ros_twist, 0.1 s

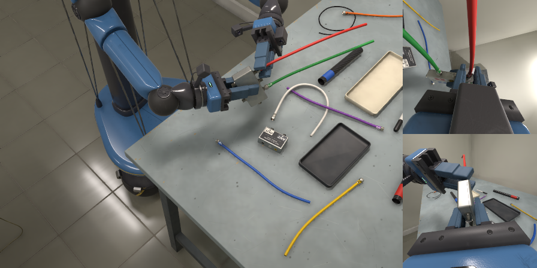R 562 -128 173, 60 80 -7, 80 -59 12, 24. L 575 -106 223, 44 -89 -11, -35 -28 89, 21. Base. Camera 876 -720 932, -35 44 -83, 79 61 -1

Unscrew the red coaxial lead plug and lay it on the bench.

right_twist: {linear: {x: 0.000, y: 0.000, z: 0.000}, angular: {x: 0.00, y: 0.00, z: 0.00}}
right_gripper: {position: 0.001}
left_twist: {linear: {x: 0.002, y: 0.004, z: 0.006}, angular: {x: -0.58, y: -0.79, z: -0.48}}
left_gripper: {position: 0.021}
cmd_vel: {linear: {x: 0.000, y: 0.000}, angular: {z: 0.00}}
